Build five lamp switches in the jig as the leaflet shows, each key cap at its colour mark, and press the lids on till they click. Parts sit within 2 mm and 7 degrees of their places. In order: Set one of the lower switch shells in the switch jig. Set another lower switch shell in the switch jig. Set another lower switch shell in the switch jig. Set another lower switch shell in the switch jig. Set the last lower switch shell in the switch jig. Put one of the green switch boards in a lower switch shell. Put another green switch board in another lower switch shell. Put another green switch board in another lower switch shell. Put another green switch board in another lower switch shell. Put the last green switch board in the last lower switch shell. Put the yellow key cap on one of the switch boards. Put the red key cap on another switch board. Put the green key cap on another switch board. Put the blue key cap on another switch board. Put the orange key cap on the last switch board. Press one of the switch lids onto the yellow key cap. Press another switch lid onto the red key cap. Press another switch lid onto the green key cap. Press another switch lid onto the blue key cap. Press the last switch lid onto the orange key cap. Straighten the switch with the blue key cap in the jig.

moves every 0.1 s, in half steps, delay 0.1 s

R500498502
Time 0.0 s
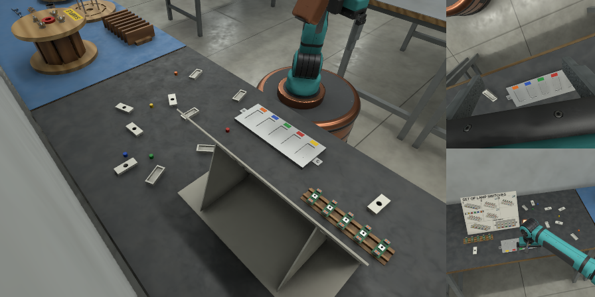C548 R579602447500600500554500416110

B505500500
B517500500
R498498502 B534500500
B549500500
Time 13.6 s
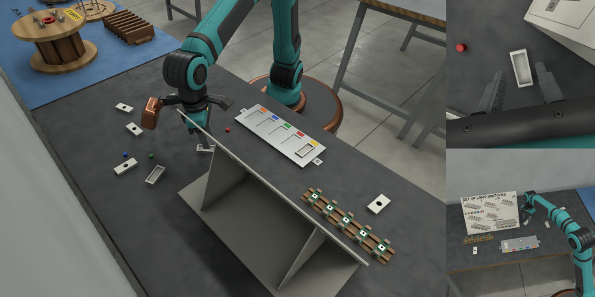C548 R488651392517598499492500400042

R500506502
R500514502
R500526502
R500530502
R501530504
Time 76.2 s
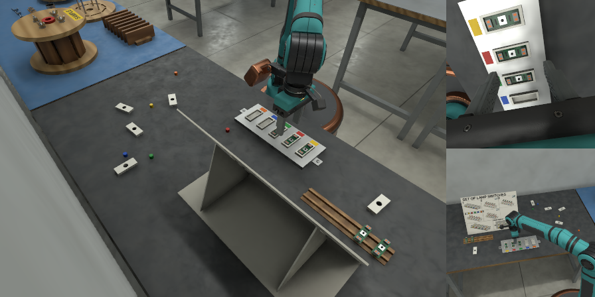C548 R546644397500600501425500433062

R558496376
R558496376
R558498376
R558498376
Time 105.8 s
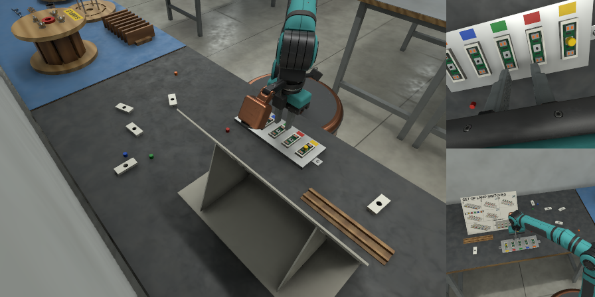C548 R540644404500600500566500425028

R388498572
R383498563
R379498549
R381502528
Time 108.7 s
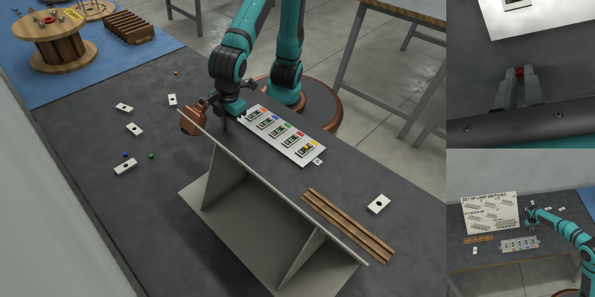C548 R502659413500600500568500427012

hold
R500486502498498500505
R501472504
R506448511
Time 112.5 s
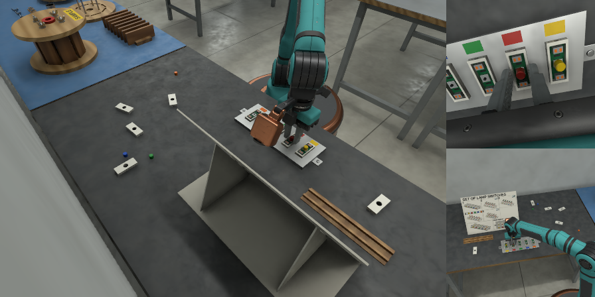C548 R550655399500600500567500426024

R500490502
R500478502
R493460507
R482440513
R456432526500500500504
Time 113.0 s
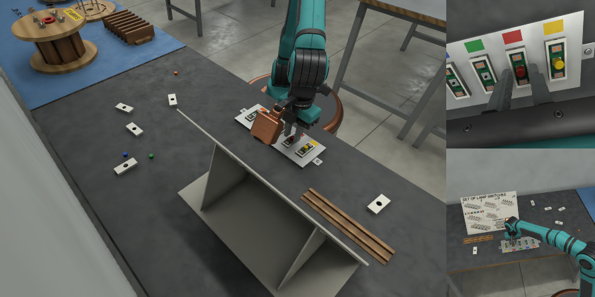C548 R550653399500600500567500426024

R426438541
R398458554
R383476563
R375488566
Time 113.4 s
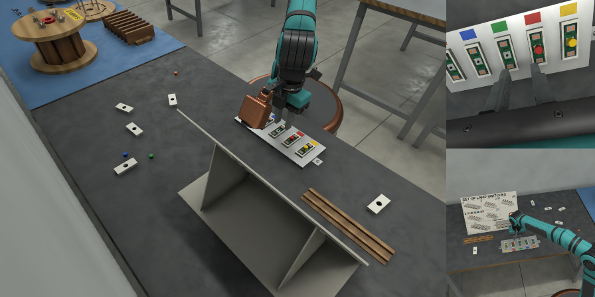C548 R540644404500600499567499426028

R374494568
R373498564
R373498554
R373498528
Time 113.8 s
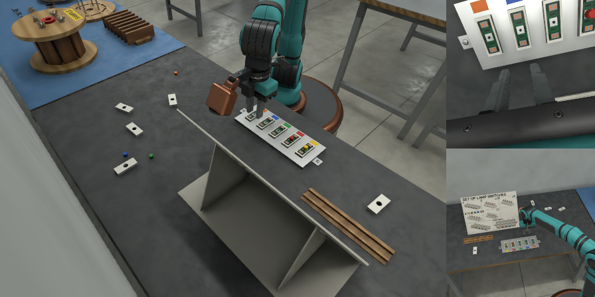C548 R519642414501600499567499426028

R373498491
R373498459
R374498438
R375498434
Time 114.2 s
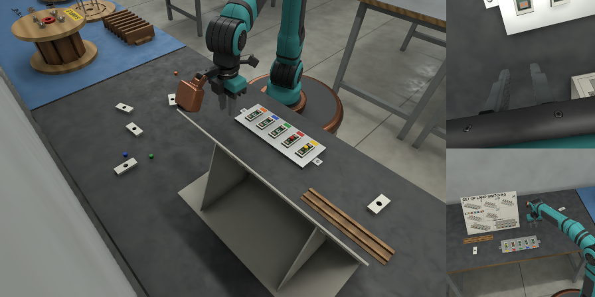C548 R499642415501600499567499426028

R375498434
R375498434
R375498434
R377498434
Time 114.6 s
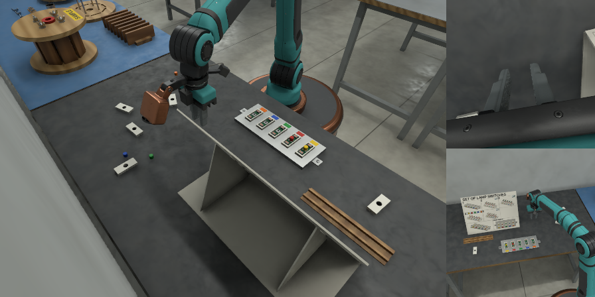C548 R479642404501600500567499426028

R377500434
R382506437
R391516442
R411528454
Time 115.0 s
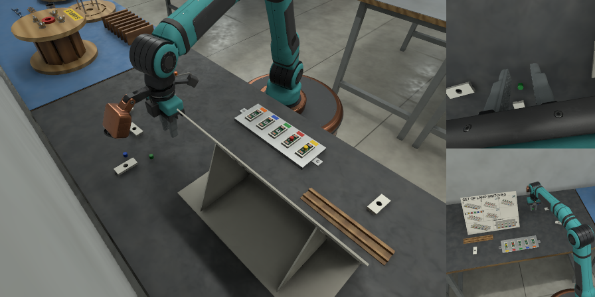C548 R459643393501600500567499426028

R438536468
R462536482
R483530493
R494518499
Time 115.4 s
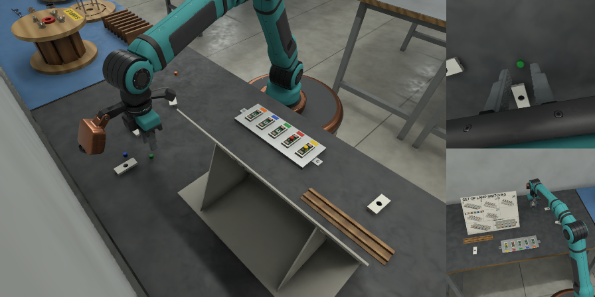C548 R447648386501600500567500426028

hold
R500502502
hold
hold
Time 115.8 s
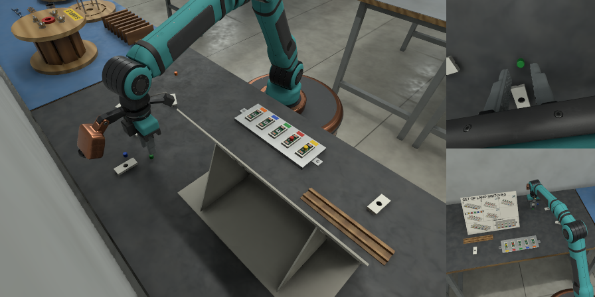C548 R446651386500600500567500426028

R500506502
R500514502
R500526502
R500532502
R500530502
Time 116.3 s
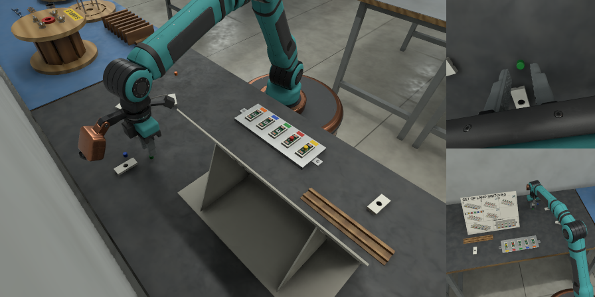C548 R446653385500600500567500426028

R500526502
R500516502
R500510502
hold
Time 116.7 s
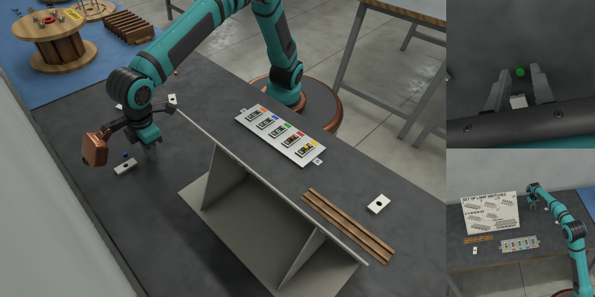C548 R446658385500600500567500426028

hold
R501498504500500500480
hold
hold
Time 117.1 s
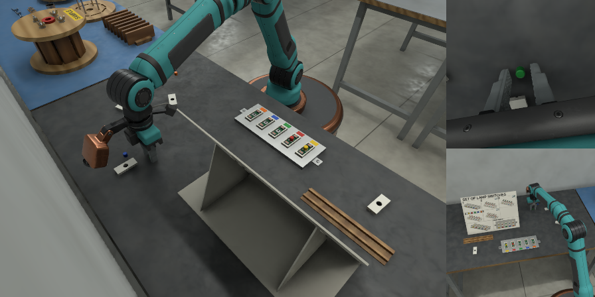C548 R446659385500600500567500426025

hold
hold
hold
R502484502
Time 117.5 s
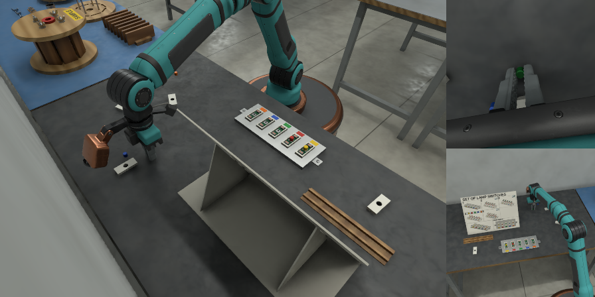C548 R446659386500600500567500426011

R502468502
R509444507
R521428517
R548422534
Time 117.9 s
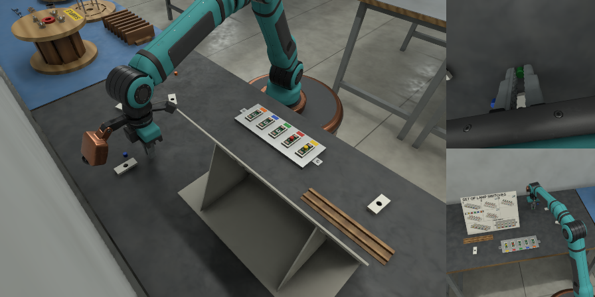C548 R446656386500600500567500426011

R578430552
R603446566
R616466572
R622482571
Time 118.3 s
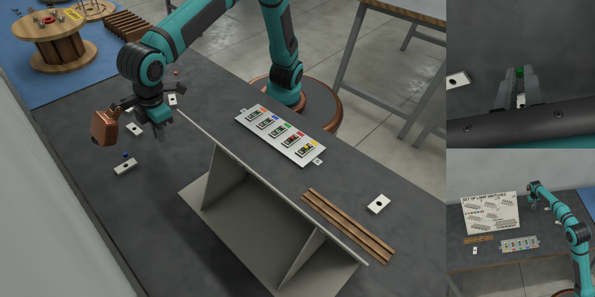C548 R456645392500600500567500426011

R624492570
R627496568
R628496563
R632496559
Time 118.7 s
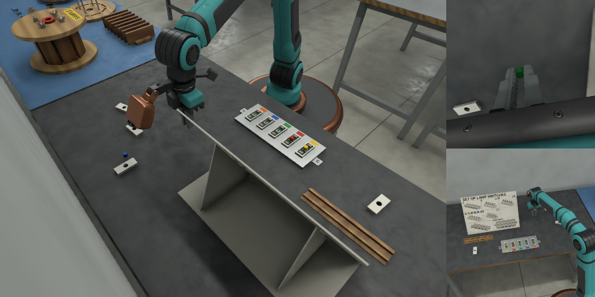C548 R476643403500600500567500426011

R633496552
R636498548
R637498542
R639496529
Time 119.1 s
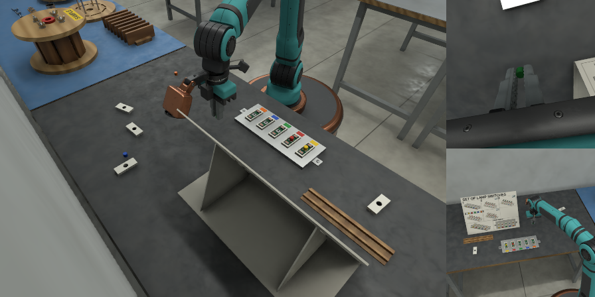C548 R497643412500600500567500426011

R641496517
R640498502
R638502489
R626510475
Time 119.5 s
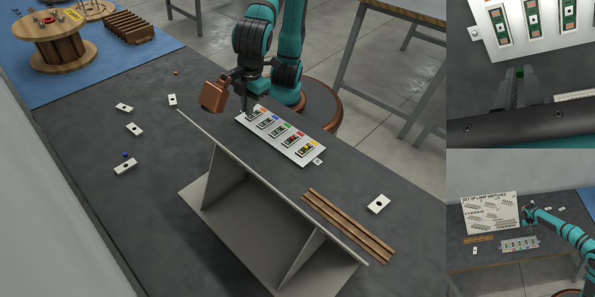C548 R519643415499600500567500426011

R608520465
R577532466
R551538475
R526534485
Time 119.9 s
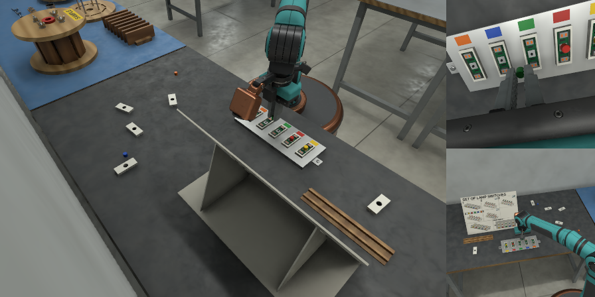C548 R538646411500600500567500426011

R511526496
R502514500
R500506502
hold
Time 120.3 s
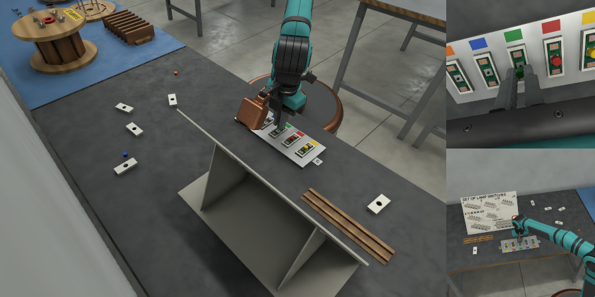C548 R541651409500600500567500426011

hold
hold
R500504502
R500510502
R500514502
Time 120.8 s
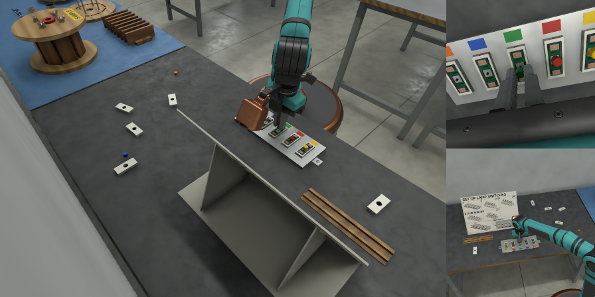C548 R541652409500600500567500426011

R500512502
R500510502
R500508502
R500506502
